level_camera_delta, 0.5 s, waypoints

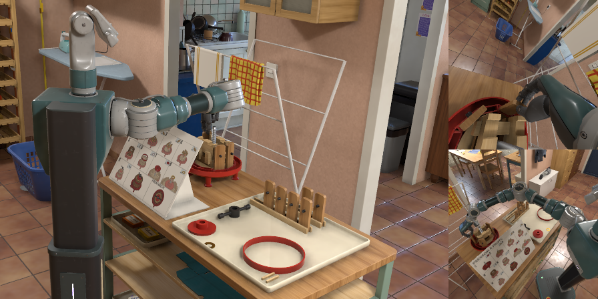R -34 729 2198, 0 100 2, -30 -2 95, 4, tips 15 35 124, 24 54 125, 6 55 125, -10 43 56, -22 42 51. Base. Camera 903, 2 35 94, 100 -5 0

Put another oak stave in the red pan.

R500501499500500500501t500499500i500501500m500501500r500500500l500500500 B500500500
